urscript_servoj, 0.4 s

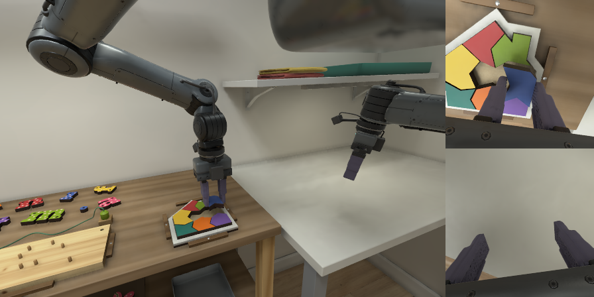R joints -39 2 -10 139 61 -90 92, 214 -246 99, 17 12 -98, 57 -82 0, 94. L joints 67 40 -110 118 -66 -32 -17, 291 174 55, 1 0 -100, -1 -100 0, 37. Torso joints 500. Base. Camera -221 325 365, 90 -32 -29, -35 -94 -4
servoj([-0.6779, 0.0320, -0.1780, 2.4324, 1.0683, -1.5791, 1.6141]) # right
rq_move(0) # right
servoj([1.1766, 0.7034, -1.9284, 2.0638, -1.1448, -0.5530, -0.2893]) # left
rq_move(155) # left
set_torso([0.500])
set_base([0.000, 0.000, 0.0000])

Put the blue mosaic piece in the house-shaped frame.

servoj([-0.6775, 0.0306, -0.1772, 2.4325, 1.0687, -1.5797, 1.6124]) # right
servoj([1.1540, 0.6839, -1.9313, 2.0396, -1.1306, -0.5688, -0.2787]) # left
rq_move(181) # left
